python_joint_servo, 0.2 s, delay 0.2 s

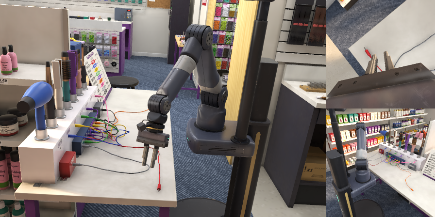R joints -54 41 87 10 33 -23, 360 449 80, 12 32 -94, 94 -34 0, 22. Torso joints 523. Base. Camera 350 1421 661, -3 -94 -35, -100 0 7
arm.servo_j([-0.942, 0.722, 1.513, 0.170, 0.573, -0.406])
arm.gripper.move(0.022)
torso.move(0.523)
base.move(0.000, 0.000, 0.000)

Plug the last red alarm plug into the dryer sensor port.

arm.servo_j([-1.019, 0.748, 1.522, 0.266, 0.569, -0.623])
